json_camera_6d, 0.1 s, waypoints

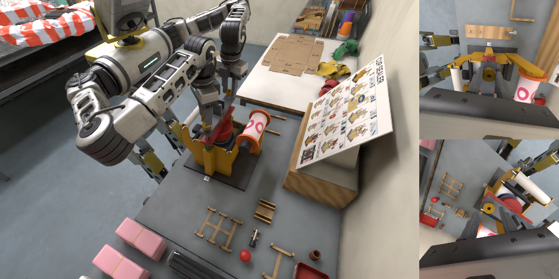R -13 -73 630, 5 66 75, -35 -69 63, 44. L 75 -184 758, 5 66 75, 80 42 -43, 28. Base. Camera 749, -5 -67 -74
{"right": {"position": [-0.013, -0.073, 0.630], "rotation": [-0.934, 0.296, -0.201, -0.355, -0.688, 0.634], "gripper": 0.044}, "left": {"position": [0.075, -0.184, 0.758], "rotation": [0.599, -0.617, 0.511, 0.799, 0.421, -0.428], "gripper": 0.028}, "base": [0.000, 0.000, 0.000]}

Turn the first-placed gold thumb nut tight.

{"right": {"position": [-0.013, -0.073, 0.630], "rotation": [-0.930, 0.298, -0.215, -0.365, -0.682, 0.634], "gripper": 0.044}, "left": {"position": [0.075, -0.180, 0.764], "rotation": [0.599, -0.617, 0.510, 0.799, 0.421, -0.429], "gripper": 0.022}, "base": [0.000, 0.000, 0.000]}
